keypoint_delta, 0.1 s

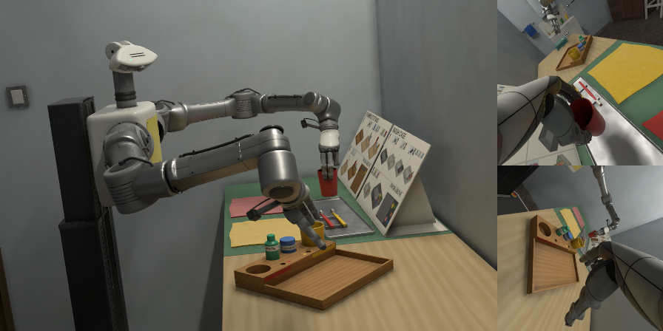R 97 450 1380, 45 87 18, -11 -15 98, 104, tips 9 -10 133, 25 112 135, 6 113 135, -11 113 131. L 222 497 2165, 0 100 0, 9 0 100, 58, tips 13 -14 134, 26 -88 136, 7 -88 135, -11 -47 60. Base. Camera 1416, -2 20 98, 100 10 0

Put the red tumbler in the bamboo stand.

R500500500500500500500500500t500500500i500500500m500500500r500500500 L500500500499500485501500515t500485498i499508499m500508499r500500500 B494500472
